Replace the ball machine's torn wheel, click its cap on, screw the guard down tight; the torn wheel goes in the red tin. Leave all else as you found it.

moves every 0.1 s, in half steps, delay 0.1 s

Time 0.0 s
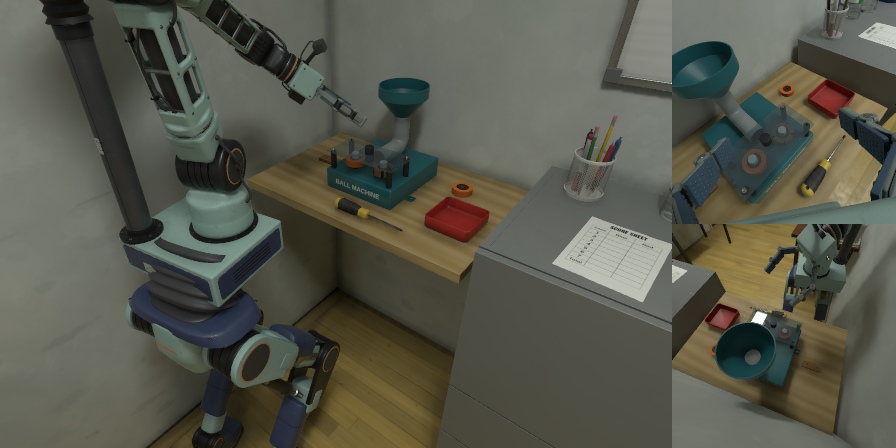C535 R510596505578562511522490403138e429511424

hold
B495500500
B481500500
B467500500
B459500500
B463500500
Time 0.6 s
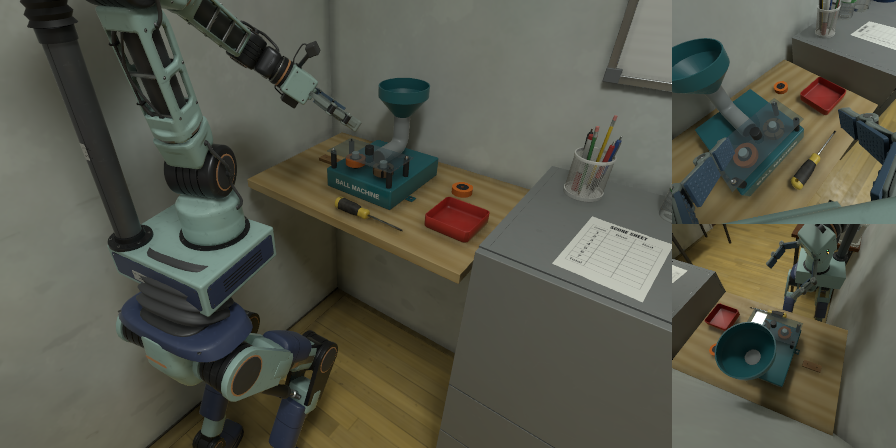C535 R505596497578562511522490403138e426511418

B477500500
hold
hold
hold
hold
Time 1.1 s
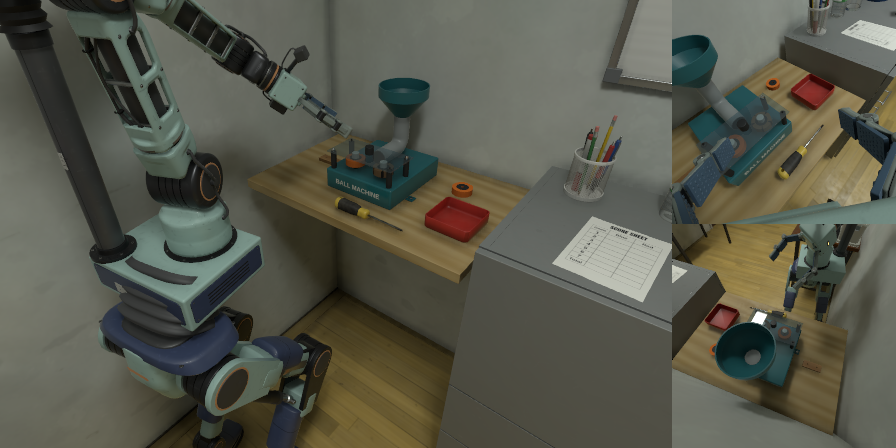C535 R501596490578562511522490403138e420511409

hold
hold
R497522504496502520483
R495550507496506544460
R493576513498520563460
R491592517499536569460
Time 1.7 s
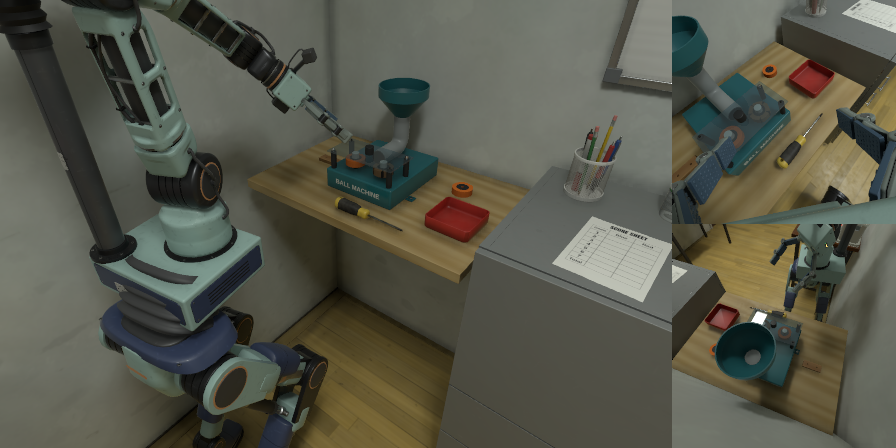C535 R500601491568573508521491403130e423510413

R490600521504556554460
R490598519504572531460
R492582513498570498463
R496564509491558470500
R496552509486548455488e487532624
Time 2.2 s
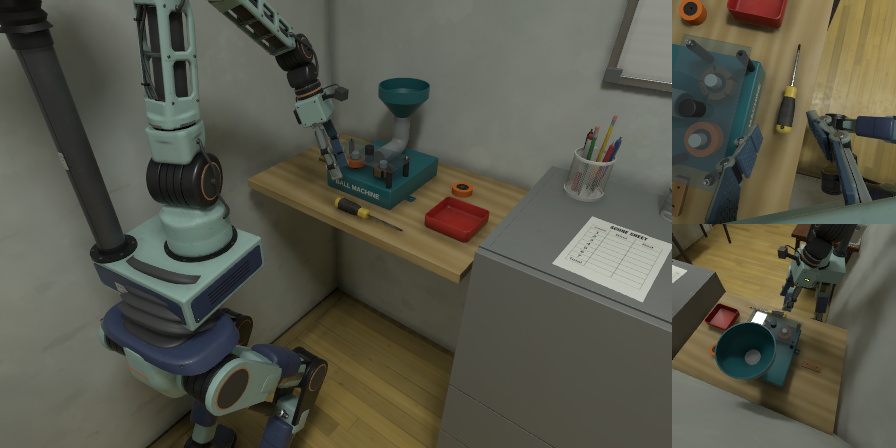C535 R499626495535592484472495404060e433509448

R499544508481540450500
R499534506481532452500
R500524502483520462500
R500512498488510477500
R500504498
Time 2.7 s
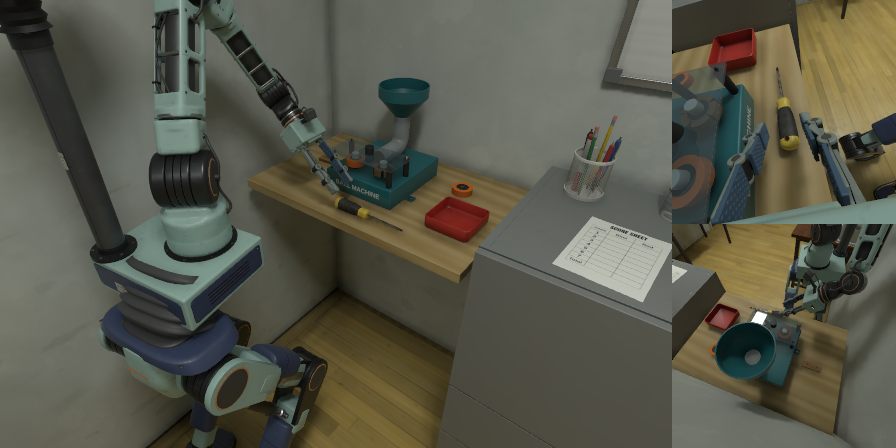C535 R498637497559568455440499420048e427521481

hold
R502500500500500500500
hold
R500500500
R503508496
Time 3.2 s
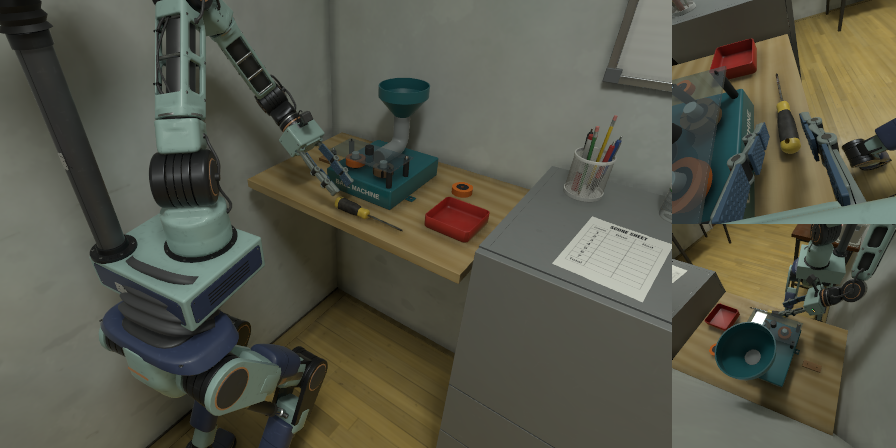C535 R498637497561564453438500421048e426524484

R512526490
R521540488
R521546486
R517544487
R512536490
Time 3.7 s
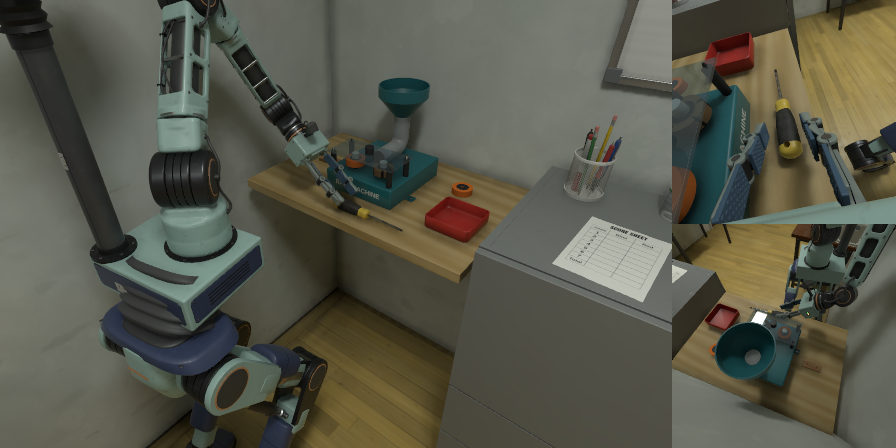C535 R502645494560564453438500421048e428528489

R507524493502500500500
R502512498
hold
hold
R500500500500500502460
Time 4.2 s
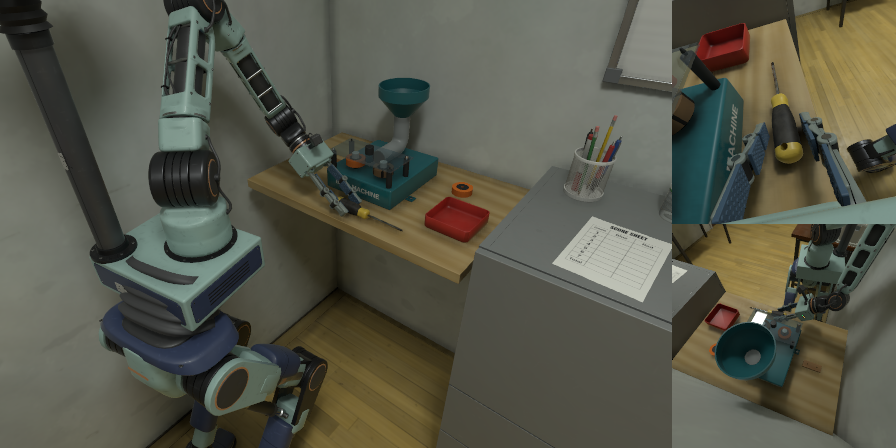C535 R504651493560564453438500421048e429531493

R500500500500500502460
R500500500500500500460
R500498500500500500466
hold
hold
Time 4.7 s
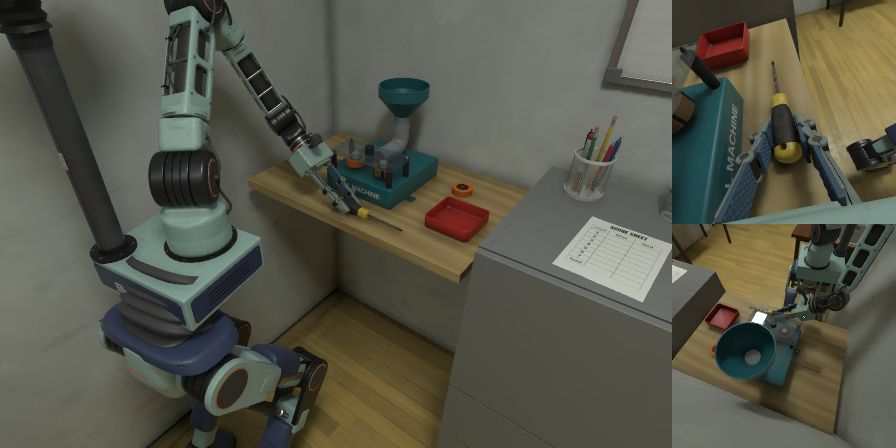C535 R503651493560565453438500421033e429531493

hold
hold
R500480500
R498454498502502500500
R491422492512504512500
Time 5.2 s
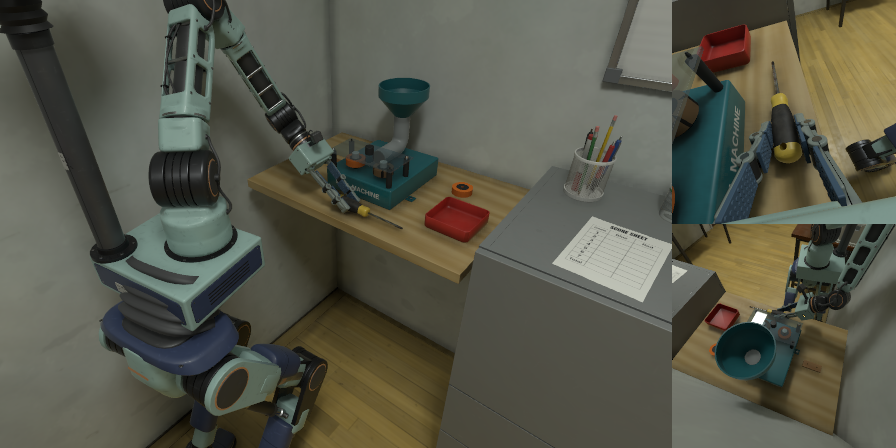C535 R503648493560565453438500421032e429530492

R485396491523506527500
R505358507537520542500
R533334531546538549500
R571352556548560539500
R599396569538578523500
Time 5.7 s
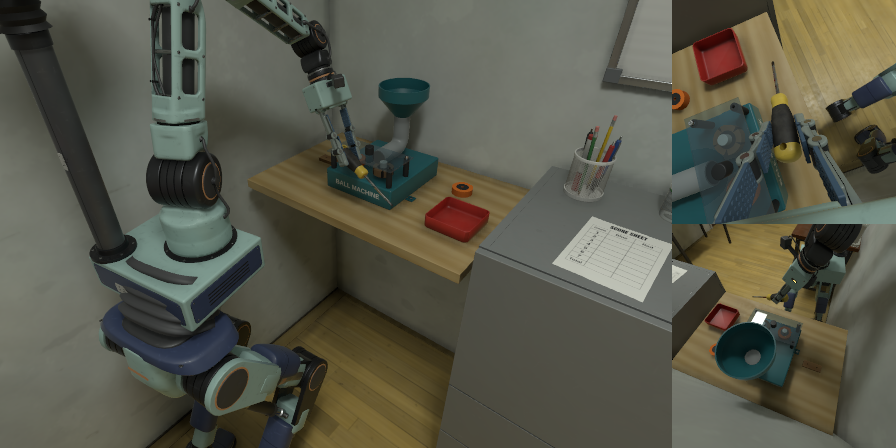C535 R507613496526592469423501437032e435512458

R614424564532590512500
R616434544531596506500
R606434520535598498500e577542535
R599436504534602492500
R577442490533600488500
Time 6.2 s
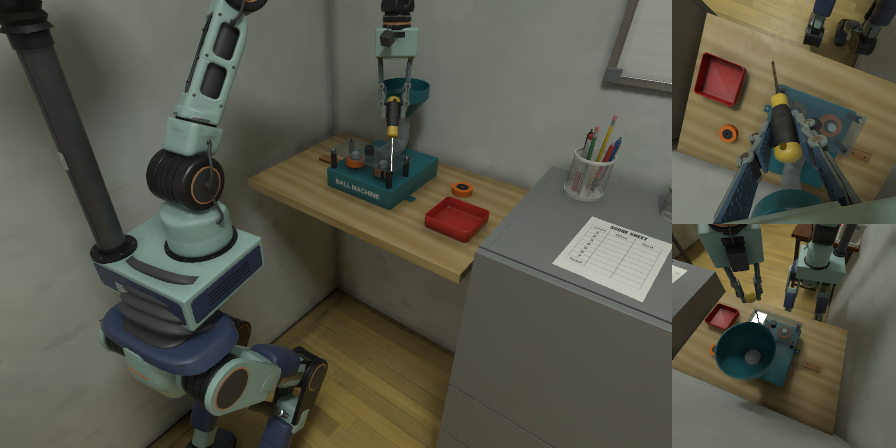C535 R535592508499600492402501518032e456523473

R561446479530602483500
R543456476527600477500
R529466477522600472500
R511476484514600468500
R499480496508602467500e420478501
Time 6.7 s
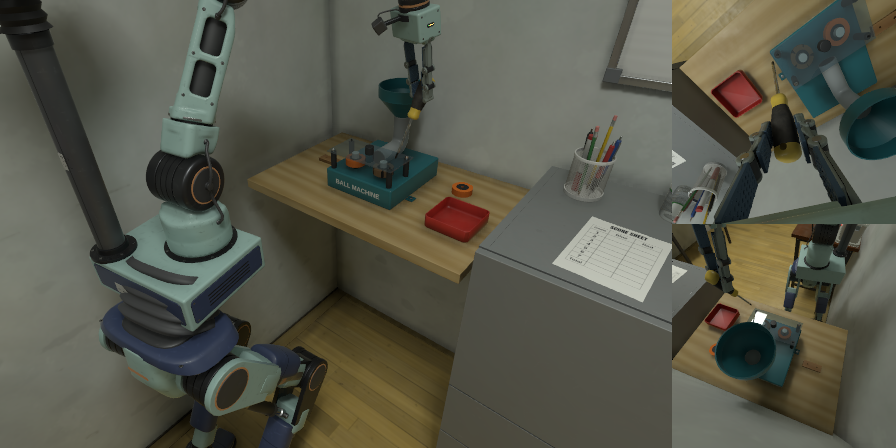C535 R548580502522597510457500590032e453518466

R488484512502598468500e429496531
R483488527498596467500e442520569
R481492537491590470500
R481496545489584473500
R484506540490566478500
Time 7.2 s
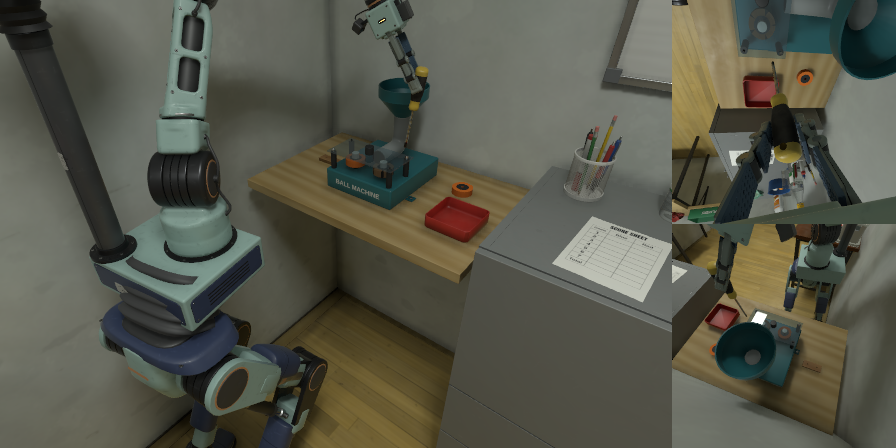C535 R544576508545586478543501590032e436520477

R489514524491546484500
R492512511495528493500
hold
R498502500500502500500
hold
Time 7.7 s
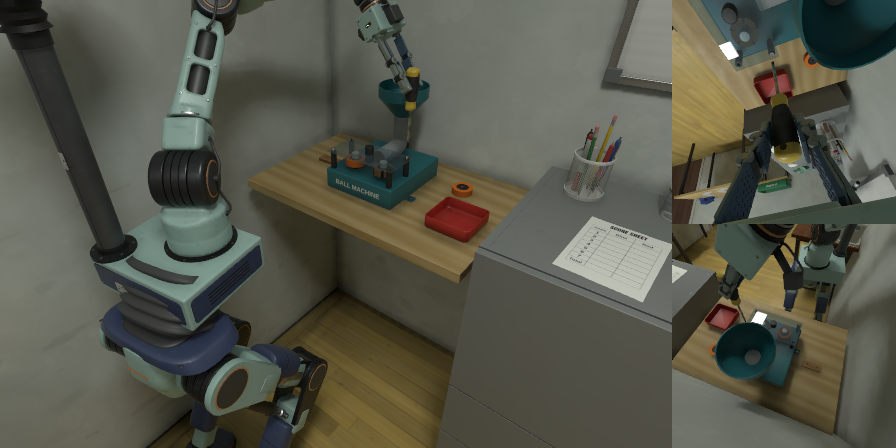C535 R542579513543581459569500573032e438533495

hold
R501508504
R500520510498500502500
R500526510
R501524504
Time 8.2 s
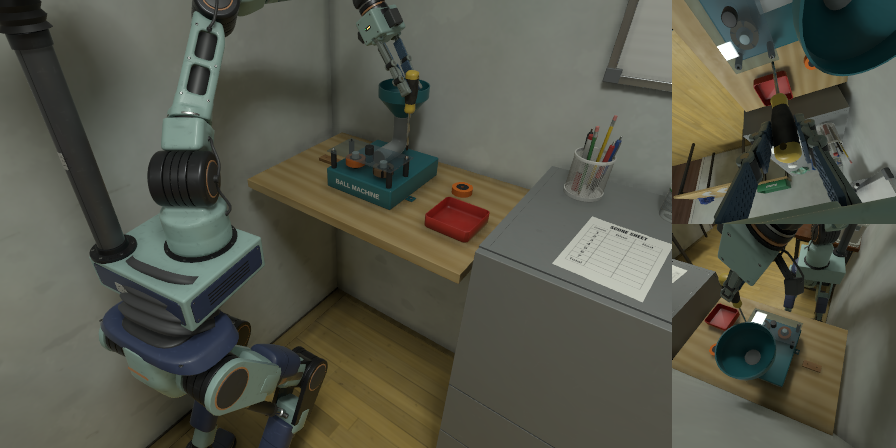C535 R542581514543580459568501573032e438534496

R500518498
R503514496500500500508
R502510498
hold
hold
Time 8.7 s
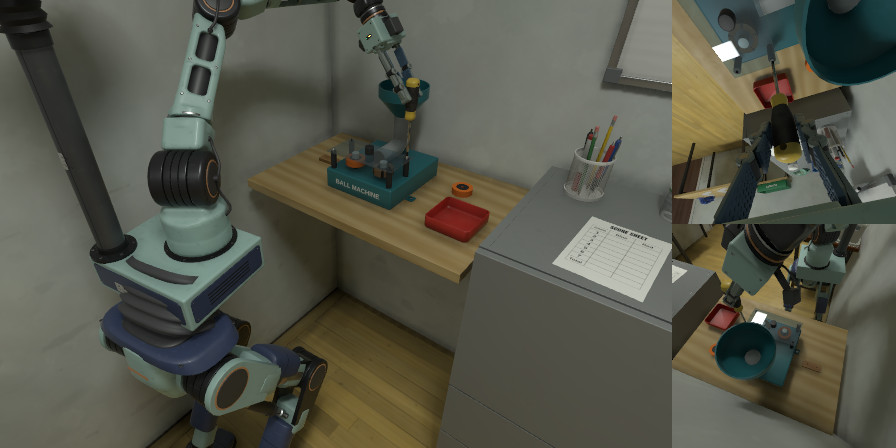C535 R542585514543580458568501573033e438535497

R500502500502500502500
R500502498508500510500
R502502498517500517500
R503504496520500522500
R501504496520500522500
R500504498520500522500
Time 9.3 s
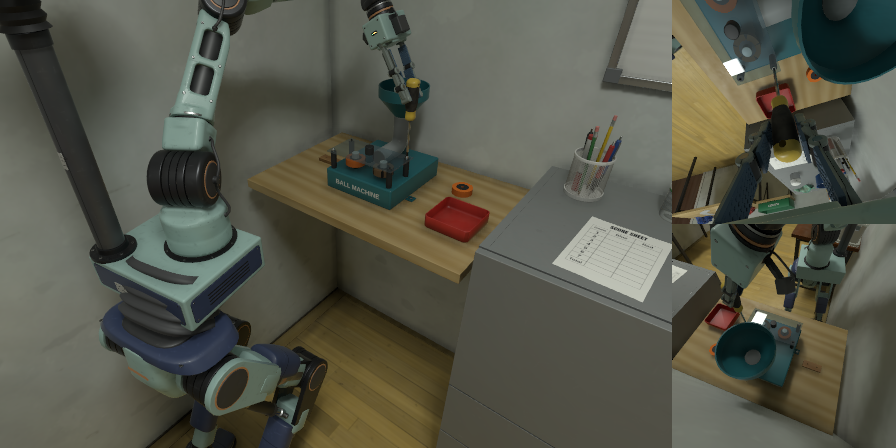C535 R543585513535588467569500573033e443532493

R500506498520500522500
R502506498518500522500
R500506498518500522500
R500506498520500524500
R503506496520500524500
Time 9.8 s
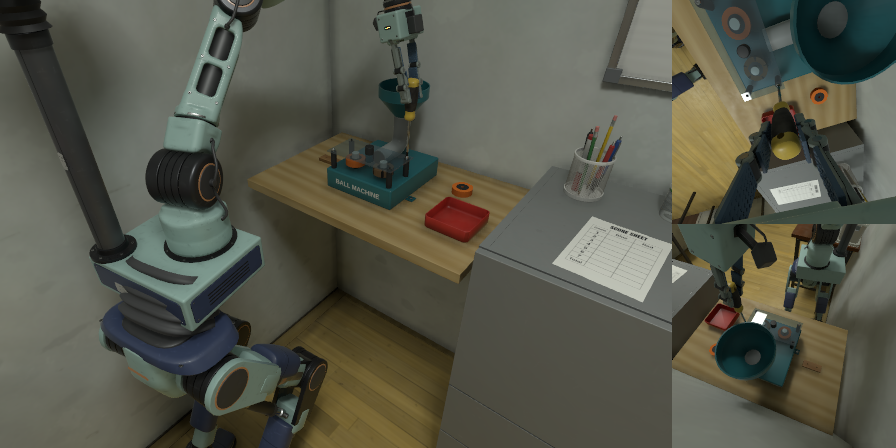C535 R543585513518597484568499573033e453530486

R503504496520500522500
R500504498517500519490
R500504498510500514500
hold
hold
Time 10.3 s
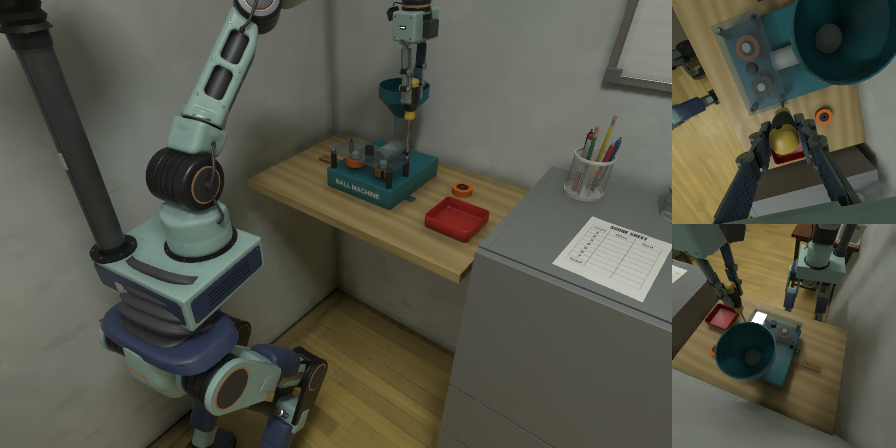C535 R544585512502600500568499573032e462531481

hold
hold
R496504499502492502500
R496506501500462502500
R497506506497430504500
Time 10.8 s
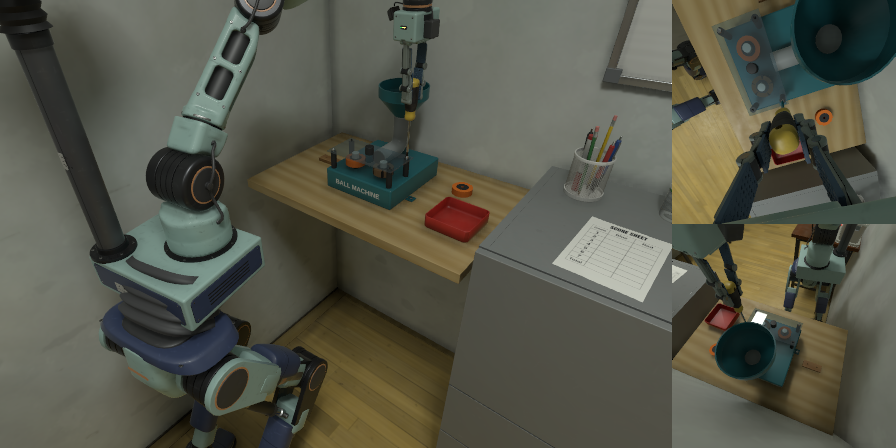C535 R544585512502600500567499574032e462530481

R499506506497416506500
R500506502499414506500
R496506499499416504500
R496504501497416504500
R496506501497414504500
